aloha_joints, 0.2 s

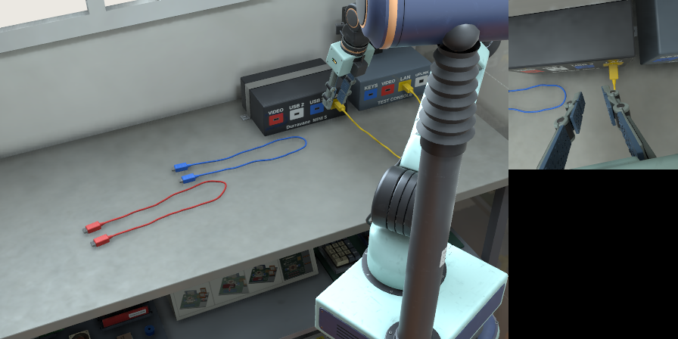R joints -103 -61 -122 77 -51 52 -2, 532 -440 113, 31 -6 -95, -24 -97 -2, 34. Torso joints 407. Base. Camera -429 816 1112, 56 -55 -61, -72 -69 -4
[-1.792, -1.068, -2.125, 1.352, -0.887, 0.901, -0.031, 0.25, 0.407, 0.000, 0.000, 0.000]

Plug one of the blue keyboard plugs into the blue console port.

[-1.814, -1.084, -2.079, 1.390, -0.896, 0.900, -0.118, 0.25, 0.407, 0.000, 0.000, 0.000]
